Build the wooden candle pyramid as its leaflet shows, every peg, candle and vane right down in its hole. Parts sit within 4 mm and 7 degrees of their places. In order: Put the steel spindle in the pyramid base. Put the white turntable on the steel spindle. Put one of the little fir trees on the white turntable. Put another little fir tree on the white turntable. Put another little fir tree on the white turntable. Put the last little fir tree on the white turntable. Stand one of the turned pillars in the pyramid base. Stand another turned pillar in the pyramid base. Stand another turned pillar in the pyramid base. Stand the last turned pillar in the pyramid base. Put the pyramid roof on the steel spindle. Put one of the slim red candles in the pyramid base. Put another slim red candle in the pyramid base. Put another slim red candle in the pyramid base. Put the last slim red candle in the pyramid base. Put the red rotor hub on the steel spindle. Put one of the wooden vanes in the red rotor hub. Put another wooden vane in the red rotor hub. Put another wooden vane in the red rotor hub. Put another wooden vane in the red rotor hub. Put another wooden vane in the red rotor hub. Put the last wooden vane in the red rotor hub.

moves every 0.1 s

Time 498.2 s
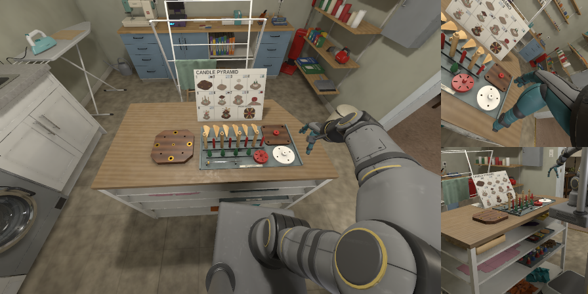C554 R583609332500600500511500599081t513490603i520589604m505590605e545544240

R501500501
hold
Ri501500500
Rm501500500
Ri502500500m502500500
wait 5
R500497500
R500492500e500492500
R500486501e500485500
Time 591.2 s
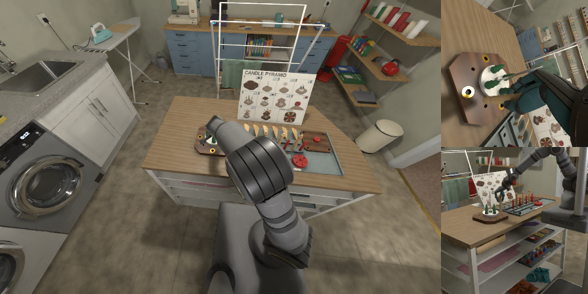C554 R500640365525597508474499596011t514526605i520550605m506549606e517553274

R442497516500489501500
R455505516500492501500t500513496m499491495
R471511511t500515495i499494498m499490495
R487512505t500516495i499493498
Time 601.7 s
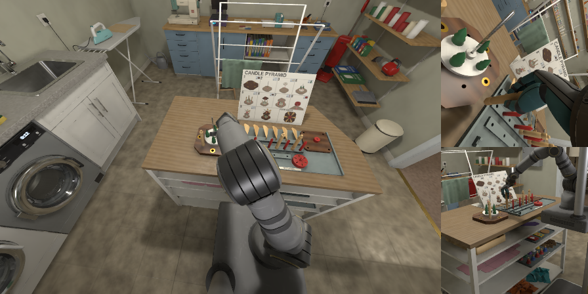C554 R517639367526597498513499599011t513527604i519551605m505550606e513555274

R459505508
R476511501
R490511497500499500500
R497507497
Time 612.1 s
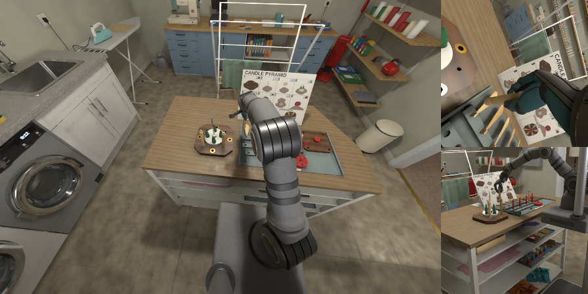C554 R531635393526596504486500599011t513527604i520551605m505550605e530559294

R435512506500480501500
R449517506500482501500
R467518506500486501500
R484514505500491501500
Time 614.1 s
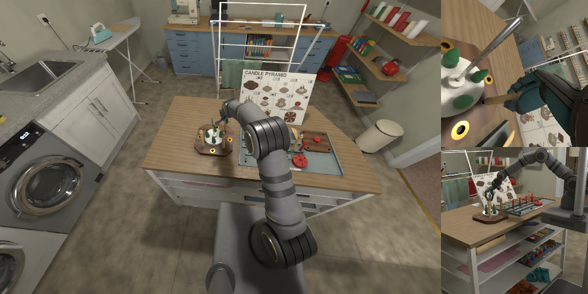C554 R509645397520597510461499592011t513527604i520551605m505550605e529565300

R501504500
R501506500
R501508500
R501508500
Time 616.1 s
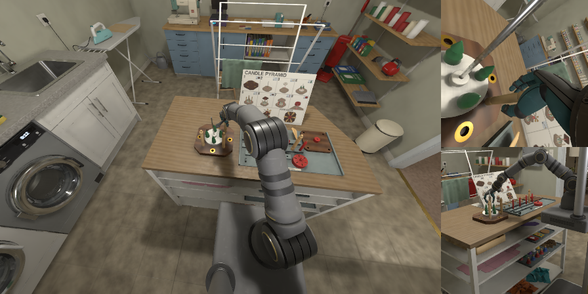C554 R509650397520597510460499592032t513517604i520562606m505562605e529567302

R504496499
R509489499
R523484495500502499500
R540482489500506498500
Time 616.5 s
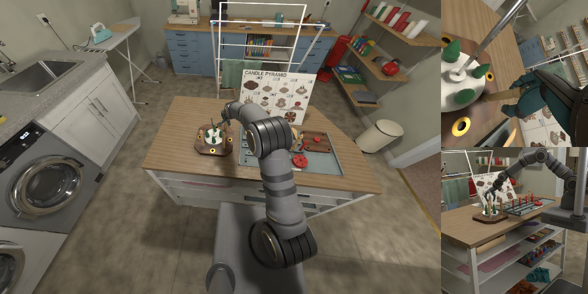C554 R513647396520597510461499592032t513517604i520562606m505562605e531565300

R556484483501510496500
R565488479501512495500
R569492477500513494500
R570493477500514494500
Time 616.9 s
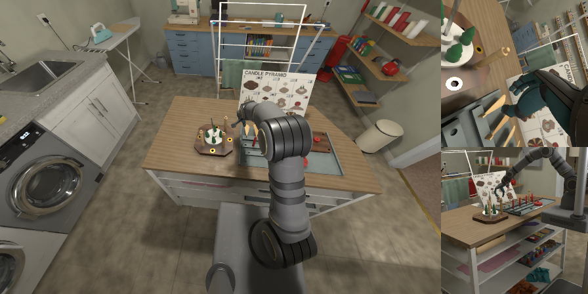C554 R536642389527596508474499597032t513517604i520562606m505562605e535557293

R570493477500515493500
R569492477501515493500
R569491476500515493500
R569489476500515493500
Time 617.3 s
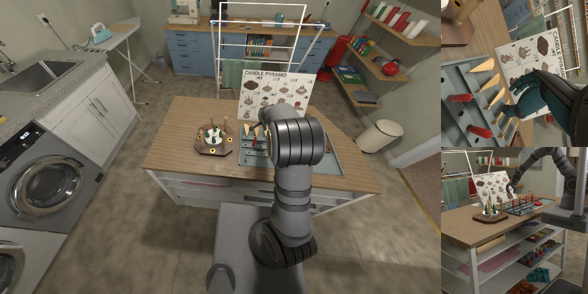C554 R562639380536593503493499600032t513517604i520562606m505562605e536553288

R569487476500516493500
R568484476499516492500
R566485476499516492500
R564488478499516493500
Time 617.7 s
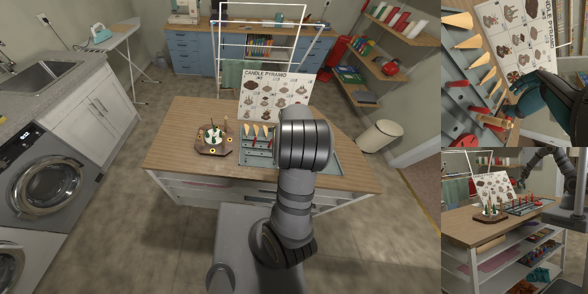C554 R588634370544590494514500599032t513517604i520562606m505562605e538551285

R553497483499513494500
R535508490499509496500
R518512496
R507509499
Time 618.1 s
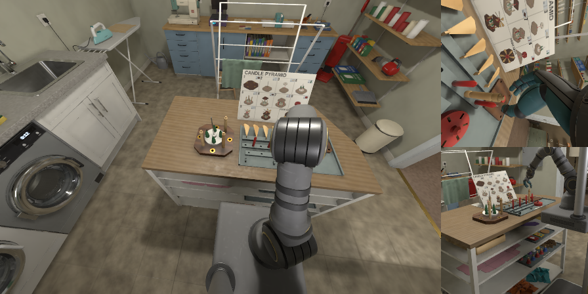C554 R603635365548587487527500596032t513517604i520562606m505562605e538554289

R502503500
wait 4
R500500501
hold
hold
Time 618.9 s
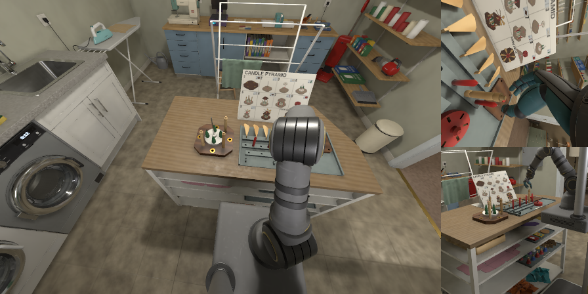C554 R603636365548587487527499596032t513517604i520562606m505562605e538554290

R500500500
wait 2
R501508500
R501517500499500500500
R500528500
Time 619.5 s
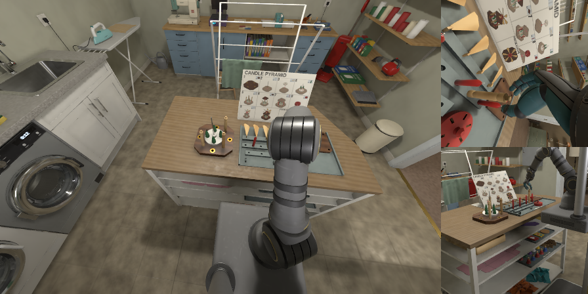C554 R603639366548587487527500596032t513517604i520562606m505562605e538555292

R500533501
R500531500
R501523500
R501512500
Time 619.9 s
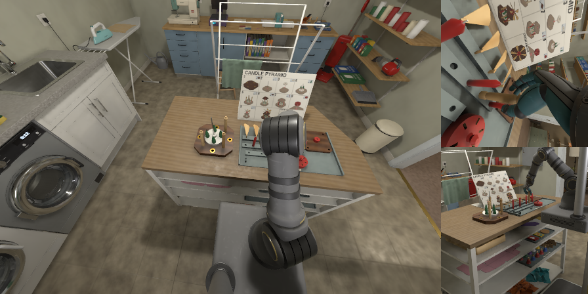C554 R603650366548587486527500596032t513517604i520562606m505562605e536561298

hold
R500501500
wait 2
Rt500505500i500494500m501495500
hold
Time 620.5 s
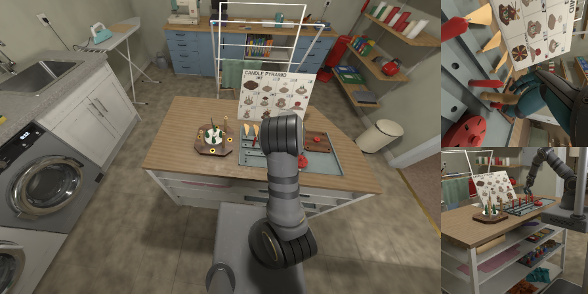C554 R603651366548587487527500596030t513518604i520561606m505561605e536562299

Ri500494500m500495500
Rt500504500i500494500m500495500
Ri500494500m500495500
Rt499503500i500494500m500495500
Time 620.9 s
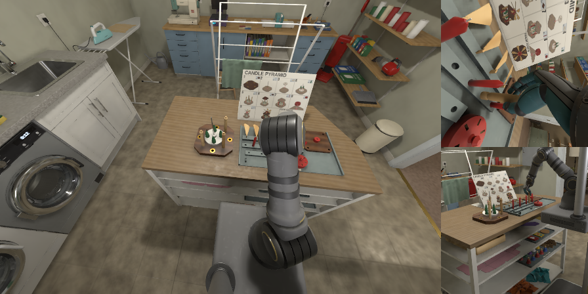C554 R603651366548587487527500596017t513523604i520553606m506554605e536562299

Rt499503500i500494500m500495500
Rt500499500i500499499m500495500
Rm500497500
Rt501507499i499495499m500498499
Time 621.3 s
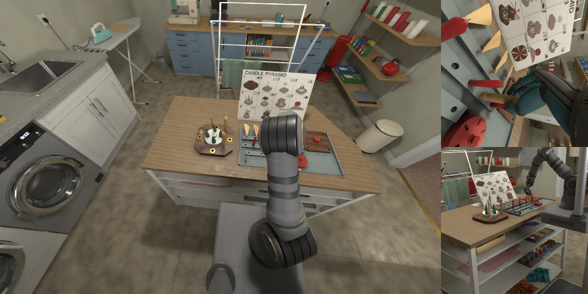C554 R603651366548587487527500596015t513522605i520550605m506550606e536561299

Rt501514496i499492498m499497497
Rt501511497i499494498m500498498
R501496500t501511497i499494498m500496498
R500488500t501511497i498493498
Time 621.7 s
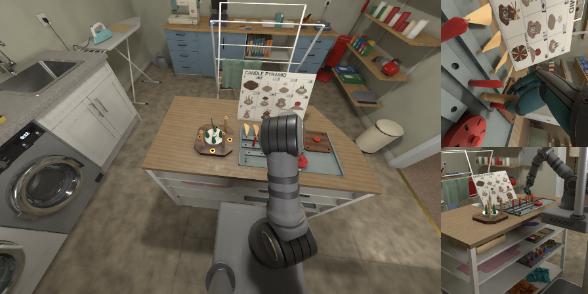C554 R603651366548587487527500596012t513525604i520549605m506550605e536561298

R492480506500498500500
R478475517500495500500t501512496
R465475529500491500500i499492497
R455476537500489500500m499495498
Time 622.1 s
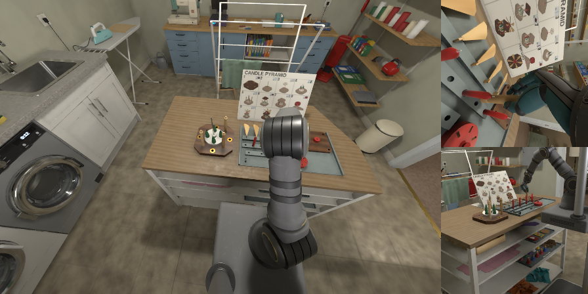C554 R598644370548587489523500597012t512525604i520549606m506550605e535558295

R451478540500487500500t502512497
R448479541500487500500t502513497
R448480540500486500500
R447480540500486500500t502514496i498492497
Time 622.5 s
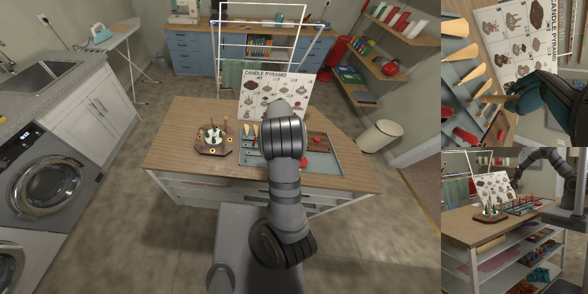C554 R577634387550587498504501600011t512525604i521548606m505550605e533558294

R446482538501486500500e493508508
R444484535501487501500e491510509
R440488530501486501500
R438491525500486500500t503515495i498491496
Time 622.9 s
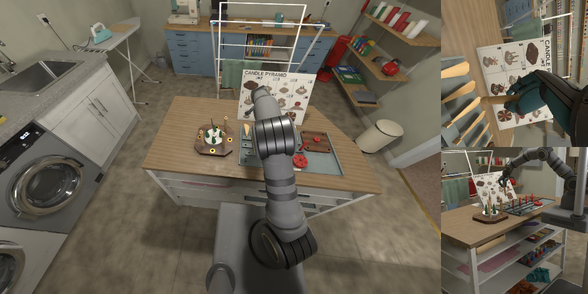C554 R555628400549587507486500599011t512525604i521548606m505550605e531562298

R436495519500486500500m500494497
R434499514500487500500
R433503508501487501500
R433507503501488501500
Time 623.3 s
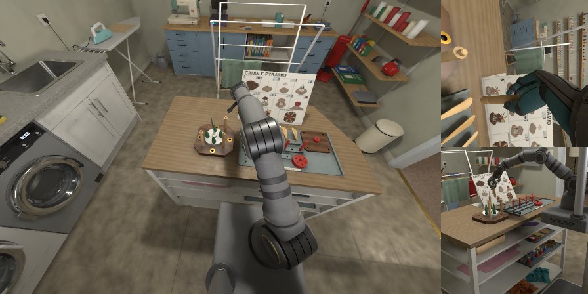C554 R530628407548587515469500595010t512526604i521548605m505550605e525566300

R433510498501489500500
R433512494500489500500
R433513492500489500500
R434513492500489501500
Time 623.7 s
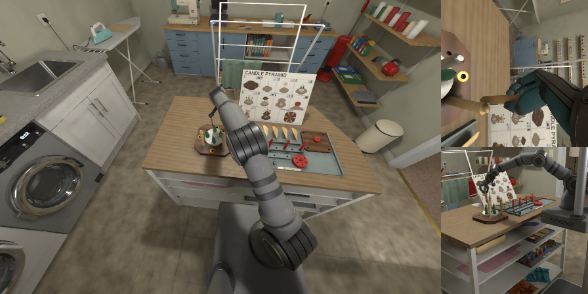C554 R504632405545587522456500590010t512526604i521548605m505550605e517570299

R438515491500489501500
R444519489500488501500i497490496
R458521488501488500500
R477520488501490500500
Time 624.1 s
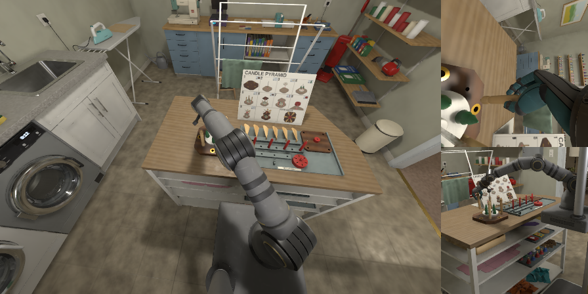C554 R484638402541587528444500583011t512526604i521548605m505550605e511576299

R494515491500493500500
R500507495
R502502499500499501500
hold
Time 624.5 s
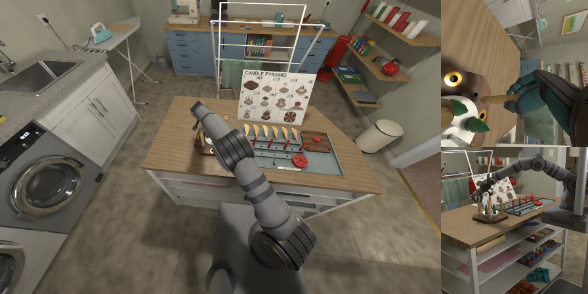C554 R480643399539587531438500578011t512526604i520548605m505550605e510575298

R501499500
R501499500499500501500
R502502501497500506500
R503505502494500511500t503515495m500495498
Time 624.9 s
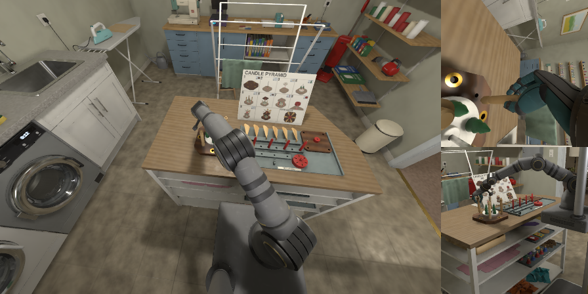C554 R480643399537588530438499578011t512526604i520548605m505550605e512575299

R503506503494500511500
R502504502496500508500
R501504501498500505500
R501504500
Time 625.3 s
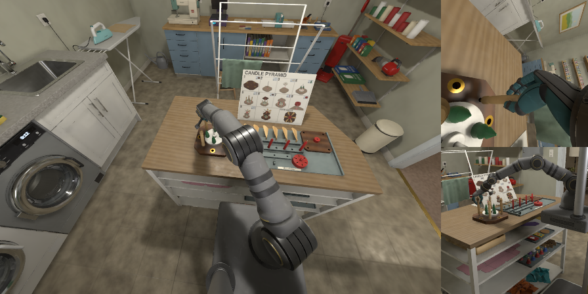C554 R480646400526593525438497578011t512526604i520548605m505550605e516575302

R502506500
R501508500
R501508500
R501506500
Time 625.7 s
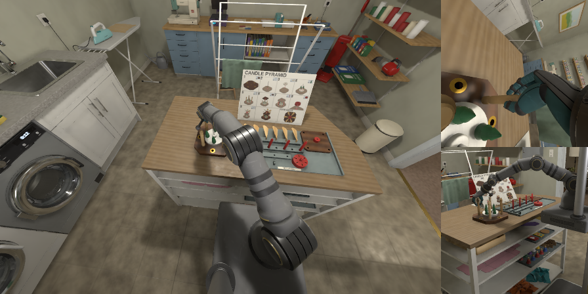C554 R480648400526594525438496578011t512526604i520548605m505550605e516576303

R501503500
hold
hold
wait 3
R502500499
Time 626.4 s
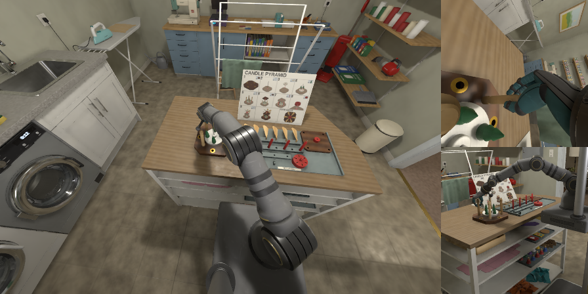C554 R480649400526593525438496578011t512526604i520548605m505550605e516577303

hold
Ri497489495
hold
hold
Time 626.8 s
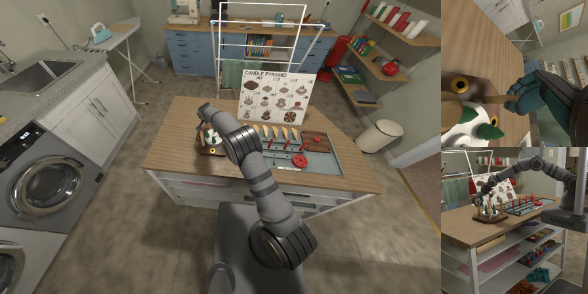C554 R480650400526593525438496578011t512525604i520548605m505550605e516576303

Rt502508498i499494498m500498499
Rt500501500i501500500m500500501
Rt500499500i500501500m500501500
Rt500499500i500502500m500502500
Rt500498500i500502500m500502499
Rt500498500i500503500m500503500
R501499500t501492500i500511500m500509500
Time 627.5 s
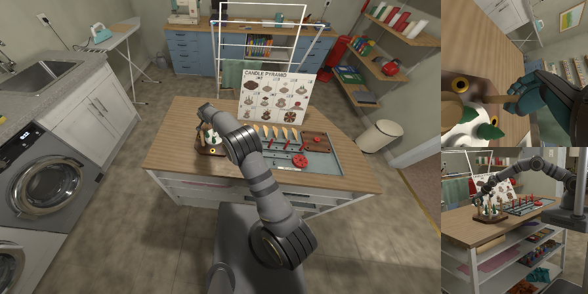C554 R480650400526593525438496578017t512523604i520551605m505553605e516576303

Rt501487500i500516500m500514500
Ri500515500m500513500
Rm500509500
hold
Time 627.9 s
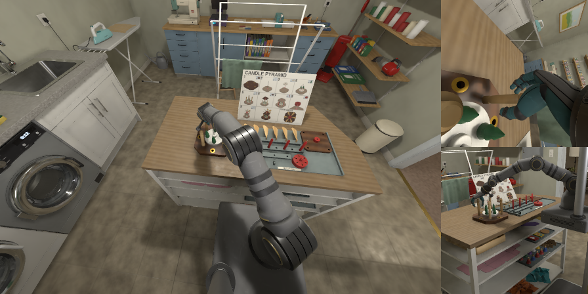C554 R480650400526593525438496578044t513511604i520568605m505567605e516576303

Rt500499500
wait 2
R502495500
R503487499
R508474499500501500500
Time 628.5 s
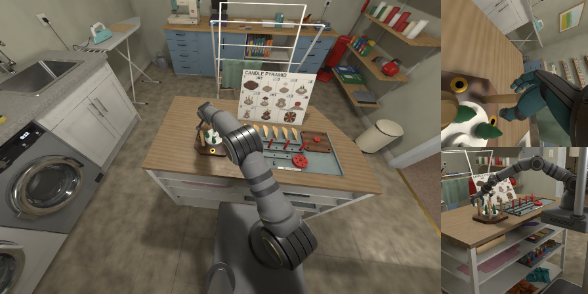C554 R481648400526593525438496578046t513510604i520569605m505569605e517575303

R516460498500503501500
R530456498499507503500
R547462497498512505500
R560475497497517507500
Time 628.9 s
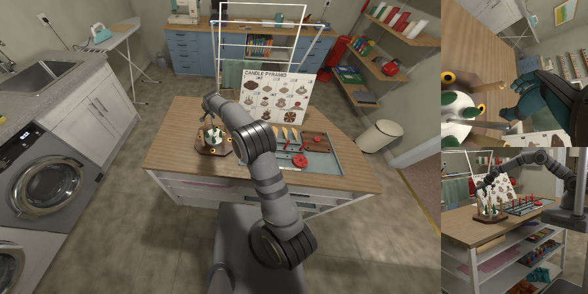C554 R490633399524595522445495583046t513510604i520569605m505569605e523566299

R568487497497521508500
R572495498497523509500
R574499498497523509500
R574500498497523510500
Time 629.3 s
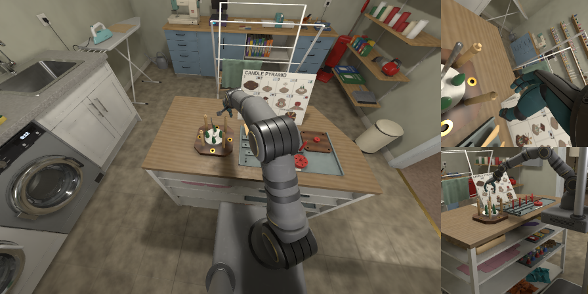C554 R517630398518598512471493596046t513510604i520569605m505569605e531559295

R574501497498523510500
R574503496498523510500
R574505495499523509500
R574507494500523509500
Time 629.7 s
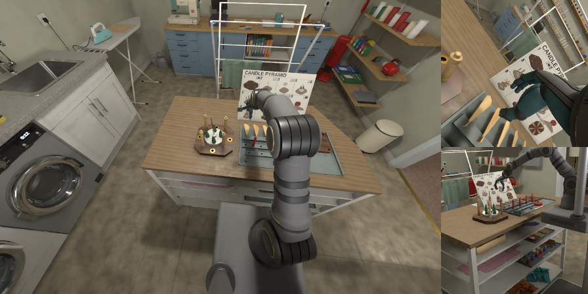C554 R541631397509599507498494600046t513510604i520569605m505569605e540557294

R573509493501523509500
R572511492501523509500
R572513491502523509500
R571515489503523509500
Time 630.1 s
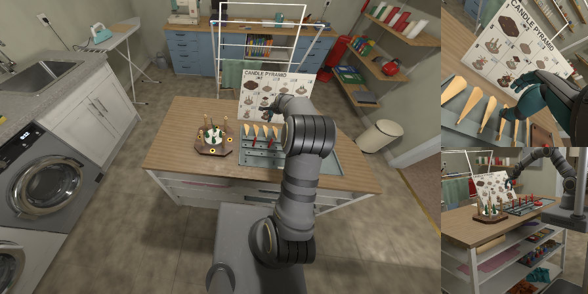C554 R571636393497600507533494594046t513510604i520569605m505569605e548558296

R571517488504523508500
R570519488505523508500
R569521488506523508500
R569522487506523508500
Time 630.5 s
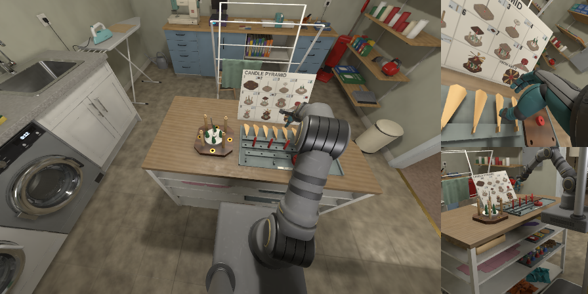C554 R597643389489598515560495580046t513510604i520569605m505569605e558562298

R569522486506522507500
R568522486506522507500
R568522486506523507500
R565523487506522507500
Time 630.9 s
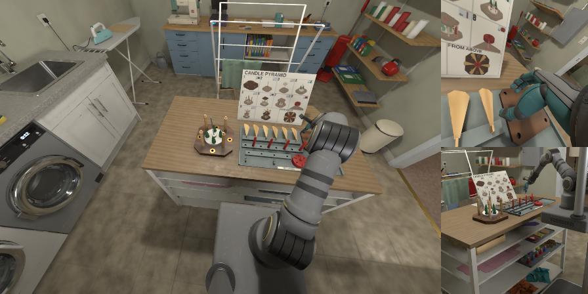C554 R623651385485595527581497558046t513510604i520569605m505569605e569570300

R561525488505520507500
R549525490504515505500
R532522493
R516516496
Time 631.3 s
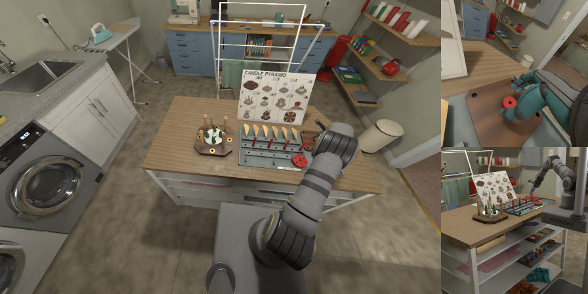C554 R642660381484593534591501540046t513510604i520569605m505569605e579581302

hold
hold
hold
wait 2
R499500501
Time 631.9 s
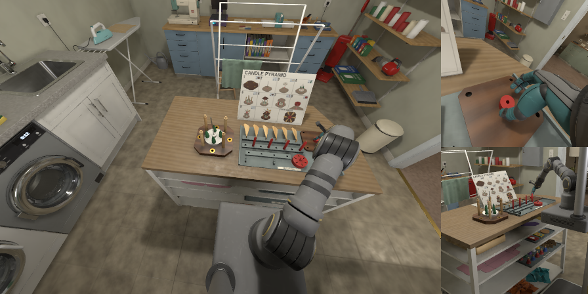C554 R644662380485593535592500540046t513510604i520569605m505569605e580582302

hold
hold
hold
R500505499500501500500
R500510499
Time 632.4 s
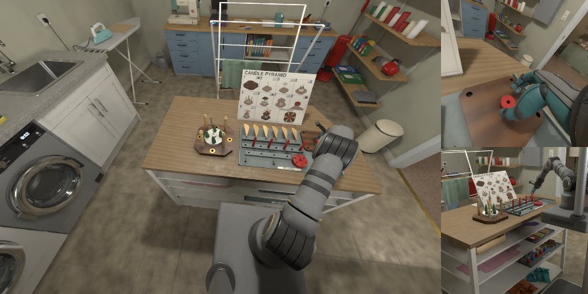C554 R644662381485593535592500540046t513510604i520569605m505569605e580583302

R500513499
R500512500
R500507500
hold
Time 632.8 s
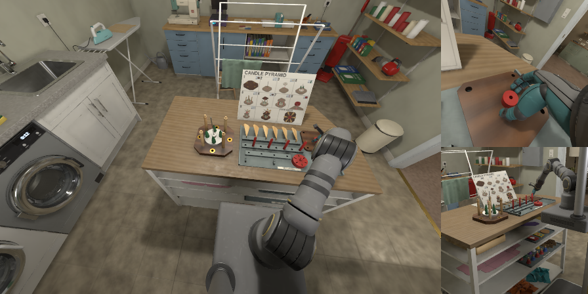C554 R644667380485593535592500540046t513510604i520569605m505569605e581585303

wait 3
R500501500
hold
Rm500500501
hold
hold
Rt500505500i500495500m500495500
hold
Rt500505500i500495500m500495500
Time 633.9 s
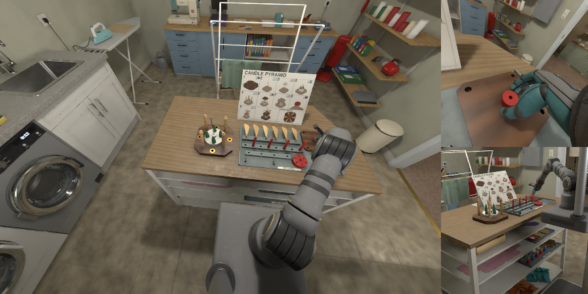C554 R644667381485593535592500539040t513513604i520565605m506566605e581585303

Rt500504500i500495500m500495500
Rt500504500i500495500m500495500
Rt500504500i500495500m499495500
Rt500504500i500495500m499495500
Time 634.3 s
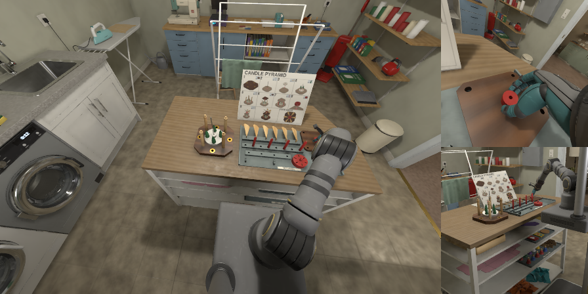C554 R644667381485593535592500539031t513517604i520560605m506562605e581585303

Rt500504500i500495500m499495500
Rt500504500i499500500m500495500
Rt500499500m500495500
Rt500504499i499496499m500498499
Rt501513497i499491498m500495498
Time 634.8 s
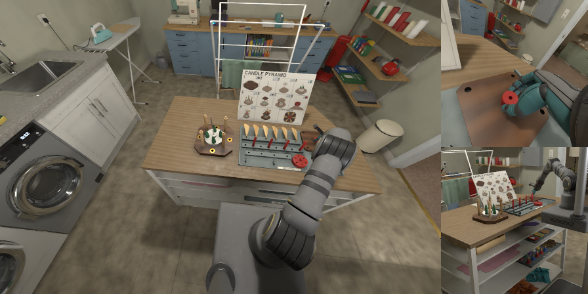C554 R644667381485593535592500540027t513518605i520558605m506557605e581585303

Rt502522494i499488497m499492497
Rt502524493i499488497m499490497
R500496499
R500488499i498488497
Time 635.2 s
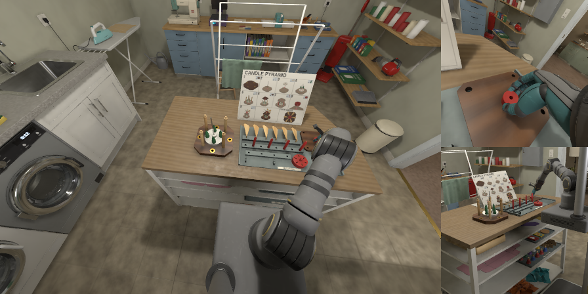C554 R644667380485593535592500540023t513521604i521556605m505557605e581585303

R499473501t502519494i498490497m500491497
R495456503500498500500t501516495i498491497m500492497
R488446505500495500500t502519494i498490497m500491496
R479443508500492500500t502521493i498489497m500490496
